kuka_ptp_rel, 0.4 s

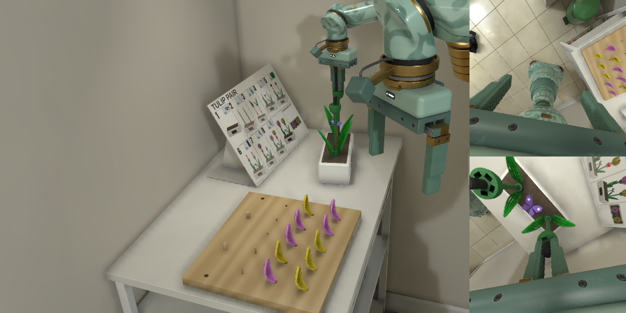R joints 72 122 -89 80 -104 92 -97, 84 -736 259, -2 0 -100, 43 -90 -1, 11. L joints 131 17 -107 83 162 -110 97, 445 64 471, 0 0 -100, 0 -100 0, 110. Torso joints 448. Base. Camera 826 552 817, -25 -85 -47, -94 33 -10

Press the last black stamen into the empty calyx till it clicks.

R: PTP_REL {A1 -0.07, A2 0.03, A3 0.14, A4 0.08, A5 -0.05, A6 0.02, A7 0.07}
R: GRIP(25.9)
